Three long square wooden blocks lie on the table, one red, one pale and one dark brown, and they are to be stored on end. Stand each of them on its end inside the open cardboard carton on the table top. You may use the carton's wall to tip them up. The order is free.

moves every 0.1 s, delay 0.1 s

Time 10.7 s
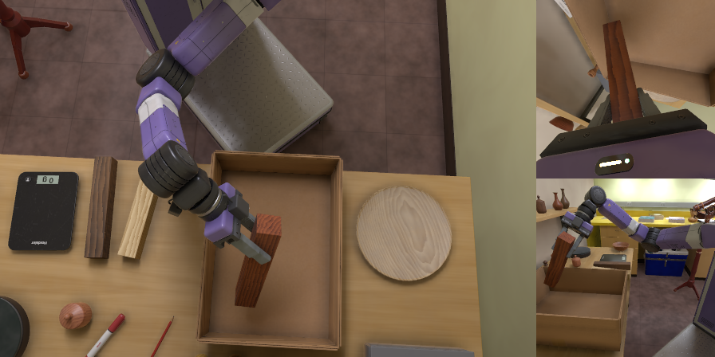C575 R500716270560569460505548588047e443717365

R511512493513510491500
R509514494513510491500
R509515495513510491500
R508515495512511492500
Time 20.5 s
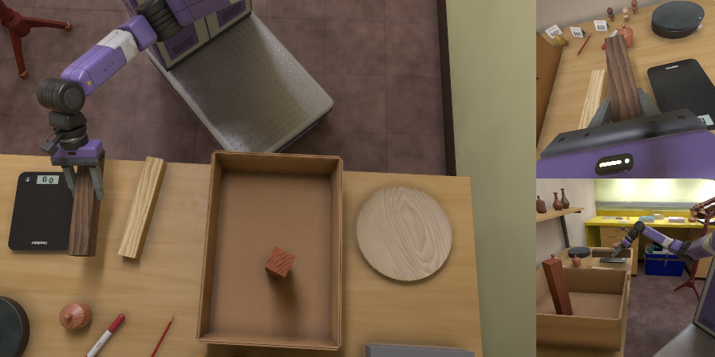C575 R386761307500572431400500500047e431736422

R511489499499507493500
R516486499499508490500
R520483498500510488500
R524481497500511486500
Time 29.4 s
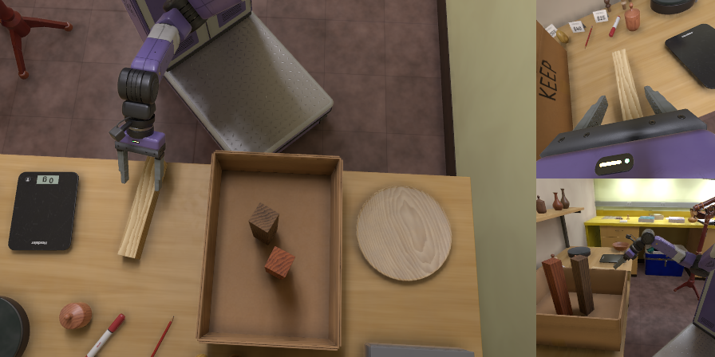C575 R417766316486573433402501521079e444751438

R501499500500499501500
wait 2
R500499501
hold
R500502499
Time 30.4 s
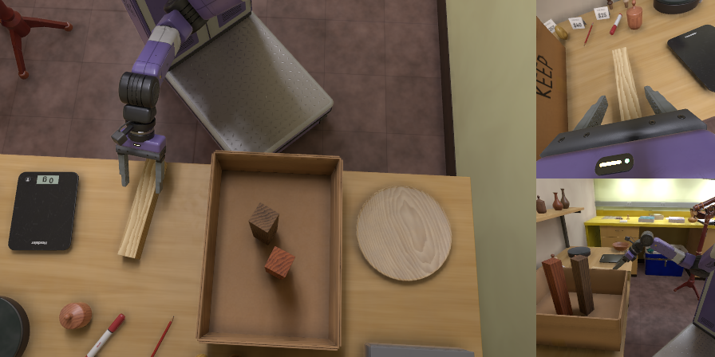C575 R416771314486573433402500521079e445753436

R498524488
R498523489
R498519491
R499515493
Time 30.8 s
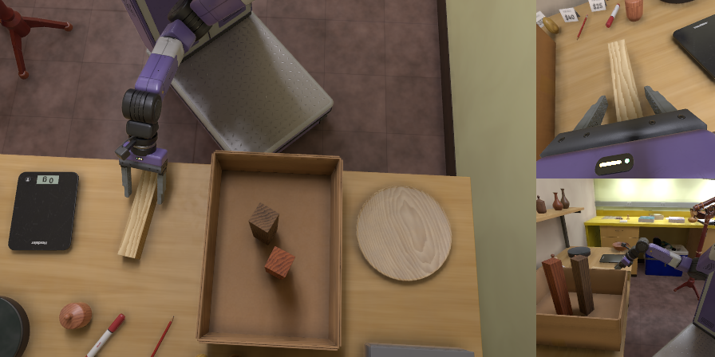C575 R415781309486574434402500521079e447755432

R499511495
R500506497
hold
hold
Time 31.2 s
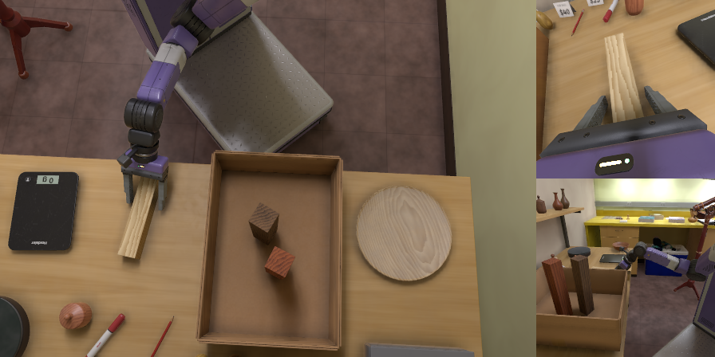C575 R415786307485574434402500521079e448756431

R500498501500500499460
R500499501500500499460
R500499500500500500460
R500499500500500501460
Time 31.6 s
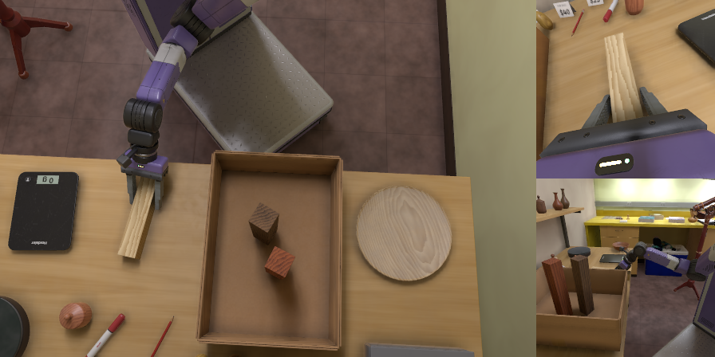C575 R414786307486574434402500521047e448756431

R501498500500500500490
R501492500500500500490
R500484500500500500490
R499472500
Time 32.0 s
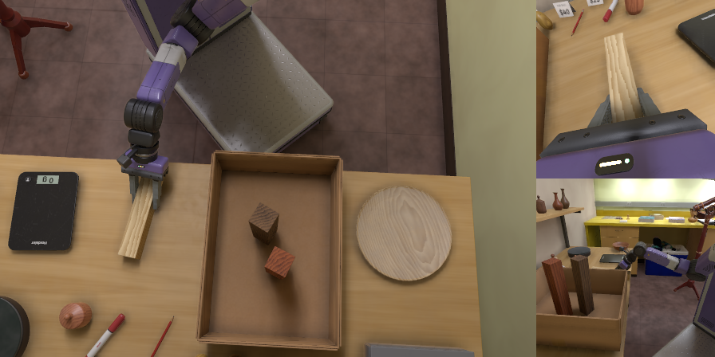C575 R415784307486574434402500521047e446755431

R499463501
R501458501
R501458500
R500466500
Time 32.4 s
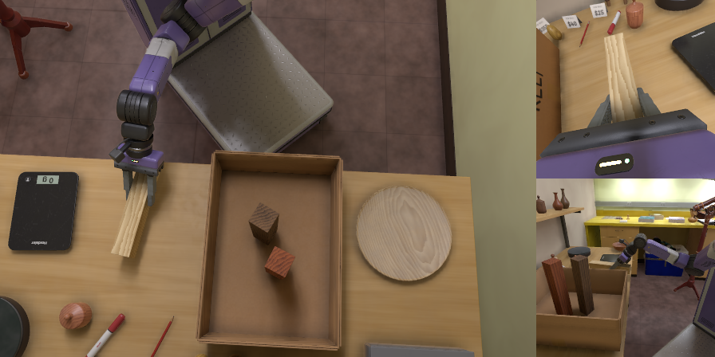C575 R415769307486574435402500522047e440748429

R500475500e490487499
R500486501e494492501
R500494501
hold
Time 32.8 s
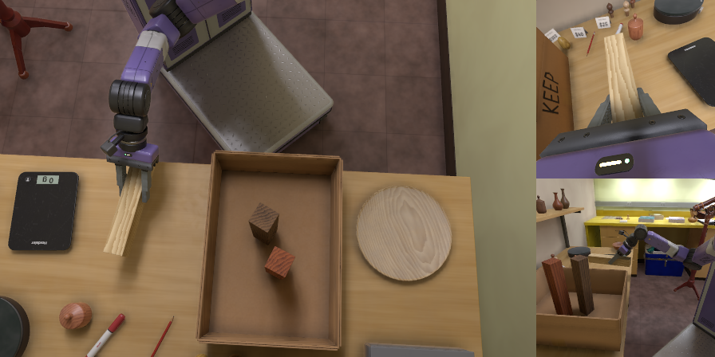C575 R414761307486574434402500521047e437744429

hold
R503496501498502498500
R506493501498504496500
R510489501498505494500
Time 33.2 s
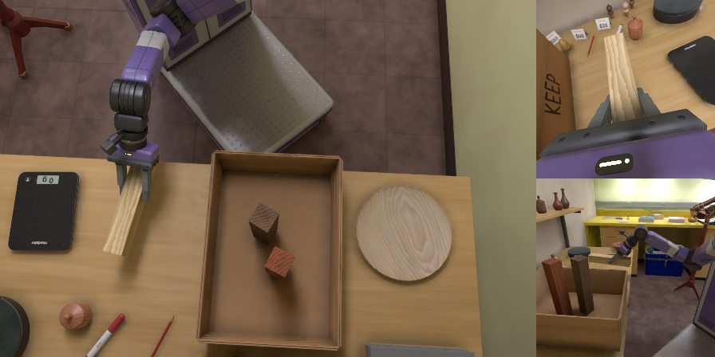C575 R416760307486574434403504524047e437745429

R513485501497507491500
R517483501497509489500
R520480501497509487500
R523477501497509485500
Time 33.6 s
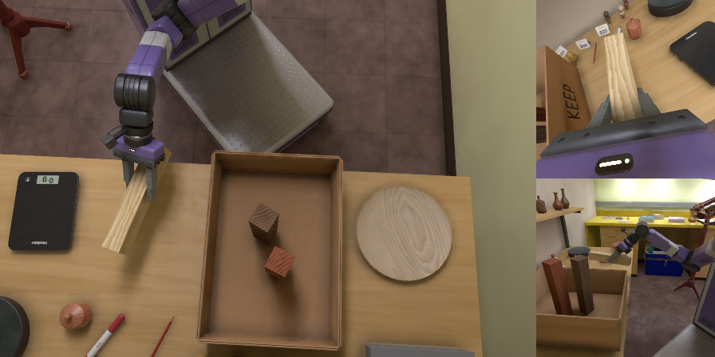C575 R423753307490573433409520536047e438746426

R526475501497510484500
R529474501497509484500
R530473502498508484500
R533472502499507483500
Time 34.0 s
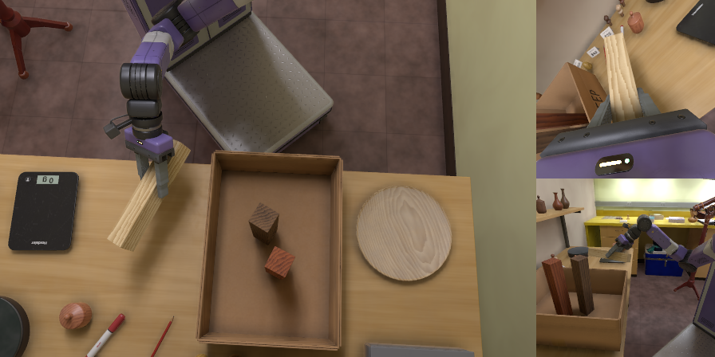C575 R435743308498572431423543547047e438746421

R534471502499506482500
R535471502500506482500
R535471502501506482500
R536471502502505482500
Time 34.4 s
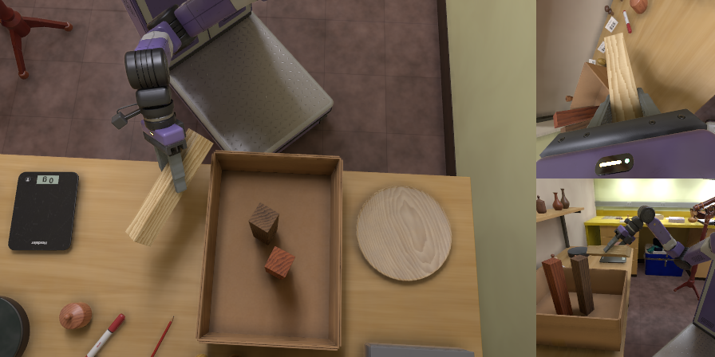C575 R450731308511572431442561555047e436742414

R536472503503505482500
R535474503504505483500
R534475502504505483500e494486483
R533478502505504482500
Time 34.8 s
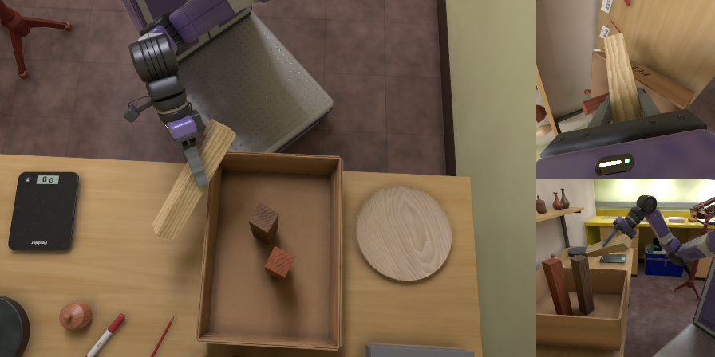C575 R465720309525571435465570563047e433737406

R532480502506504483500
R530484502507505484500
R528487503508505484500
R526491502509505484500
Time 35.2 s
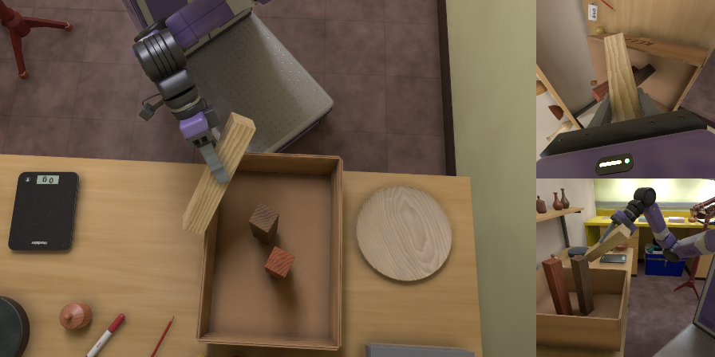C575 R479713310539571440488568572047e433733398

R523495502509506485500
R519500502510506486500
R516505502511507486500
R513510501511507487500
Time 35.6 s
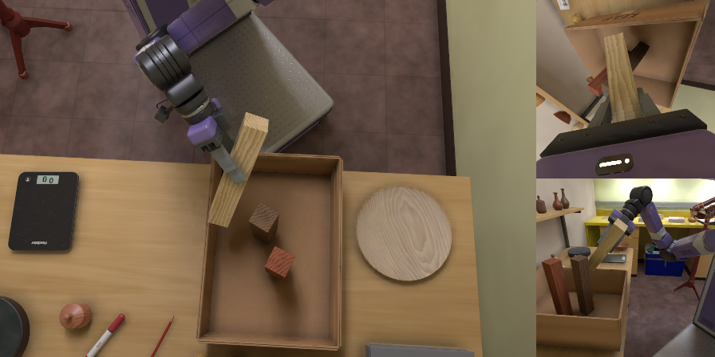C575 R487714310549570448510555583047e435734394

R510514500511508488500
R507518500512508488500
R505521500512509489500
R503524499511510490500
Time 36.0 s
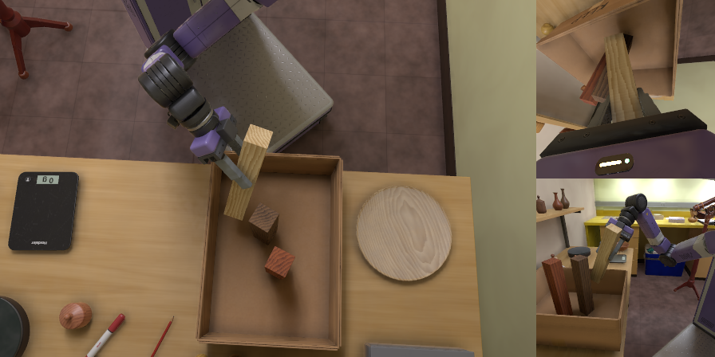C575 R491723310555569454529536589047e439740395

R502525499511510490500
R501526498511511490500
R501526497511511491500
R501526497510510492500
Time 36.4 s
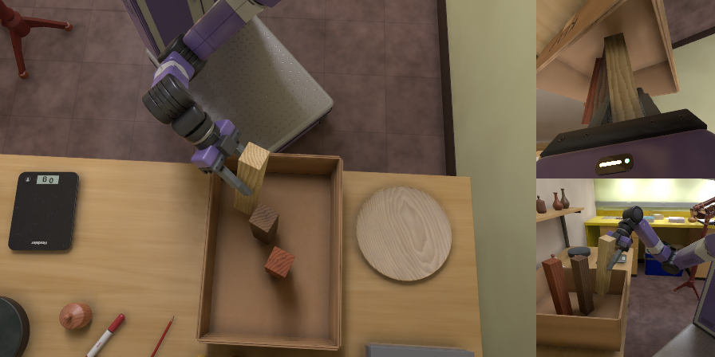C575 R491735308559568456548515587047e445749398

R501525498508509493500
R500523498506508495500
R500520499504506497500
R500516500
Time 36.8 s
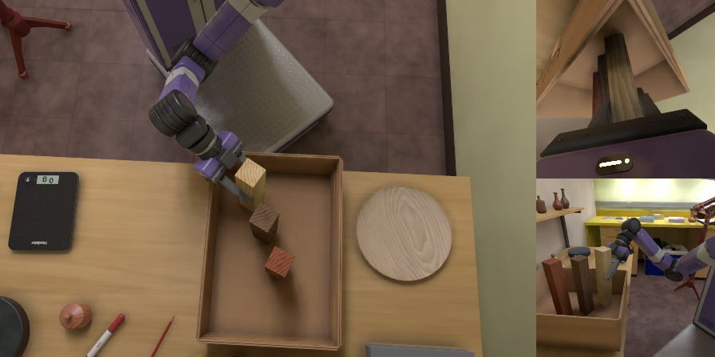C575 R491746307559568456558502581047e451756401

R500513500
R500509500500500500500
R500506501
hold
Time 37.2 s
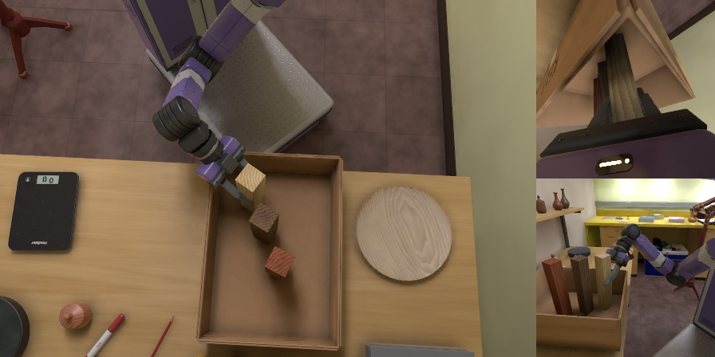C575 R491751307559567456559501581047e454759403

hold
R500501501501500500500
hold
R501502501501500500532
hold
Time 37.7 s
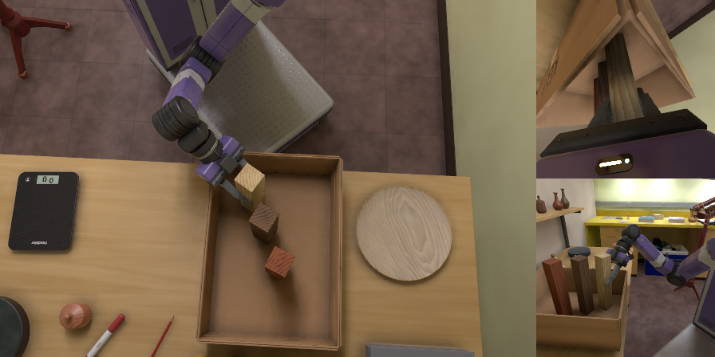C575 R491751307559567456559501581047e454759403

hold
hold
hold
hold
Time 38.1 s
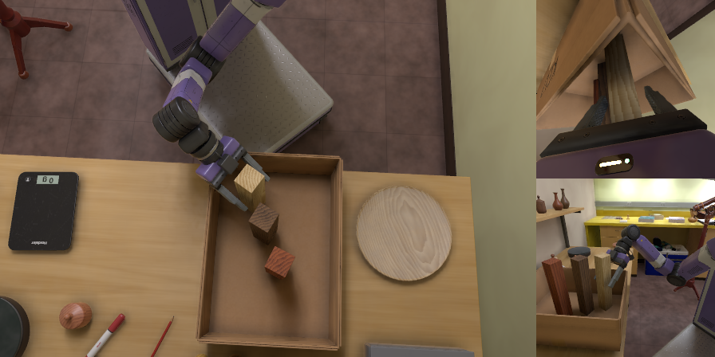C575 R491752307559567456559501581079e454759403

R500498501
R496494503
R491488507
R486482511
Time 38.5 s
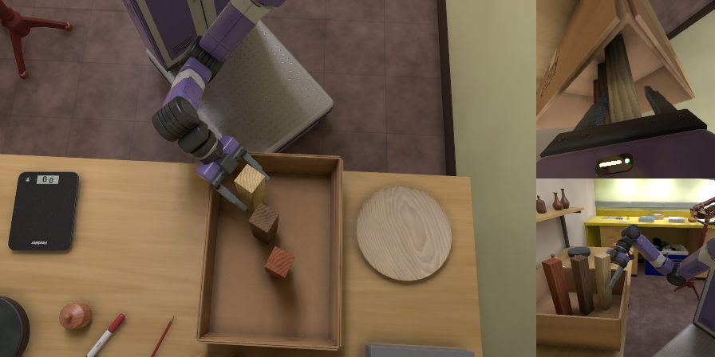C575 R490750308559567456559500581079e453758403

R482477514
R480472515e478481506
R479468516e470473511
R480467515e469469513
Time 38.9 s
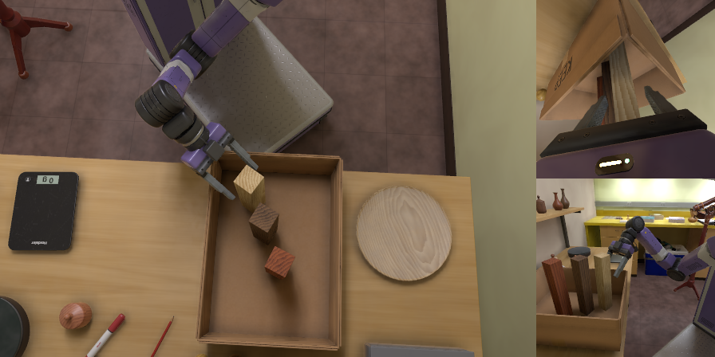C575 R482740314559568456559501581079e443750407

R482467514e470467514
R485469512e477472510
R487473510e484478505
R491479507e486480506
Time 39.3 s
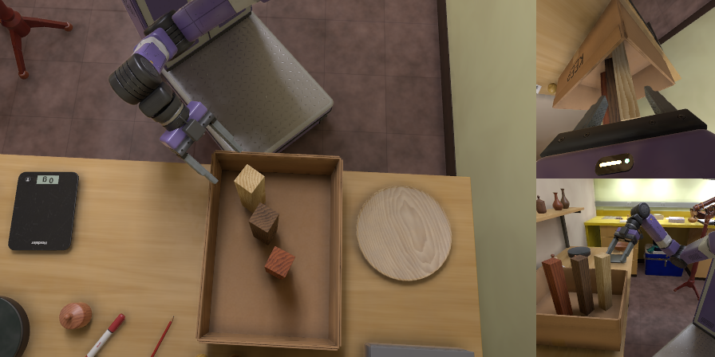C575 R475726320559568456559501581079e433738411

R494484506e487481509
Re492488507
R500497501
hold
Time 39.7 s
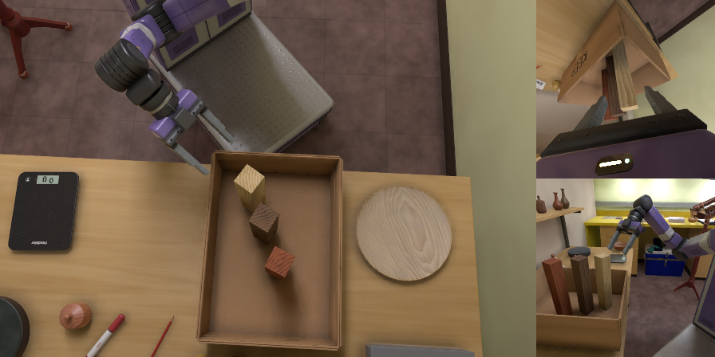C575 R472721321559568456559501581079e429733414

hold
hold
hold
hold
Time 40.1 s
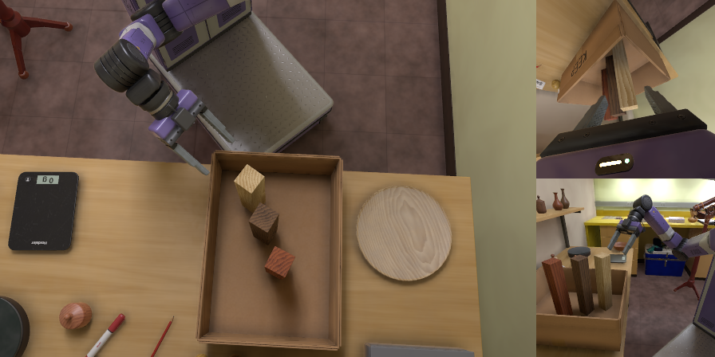C575 R472721321559568456559501581079e429733414

hold
hold
hold
hold
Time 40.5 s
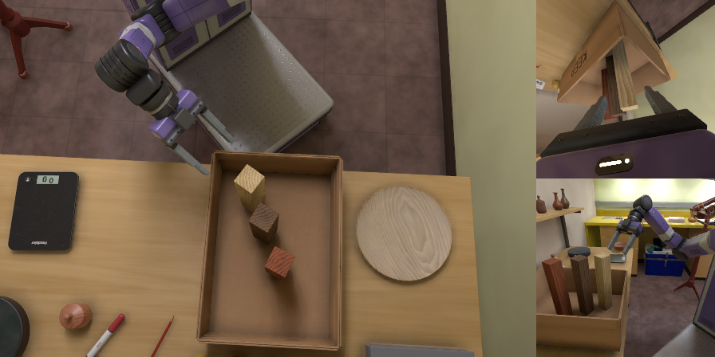C575 R472721321559568456559501581079e429733414

done
